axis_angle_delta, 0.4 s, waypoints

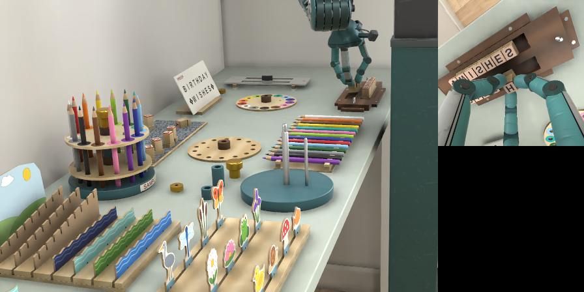R 65 -276 57, -11 -3 -99, 88 46 -12, 15, tips 0 -16 152, 12 7 152, -15 9 152. Base. Camera -179 1640 515, 30 -90 -31, -95 -29 -6

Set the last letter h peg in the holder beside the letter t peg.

position: 0.0 -0.3 -0.1; rotation: -0.61 -0.45 -0.65 0.4; gripper: 0.1; thumb: -0.1 0.9 -0.4; index: -0.4 -0.3 -0.3; middle: 1.0 -1.1 -0.6
base: 0.0 0.0 0.0
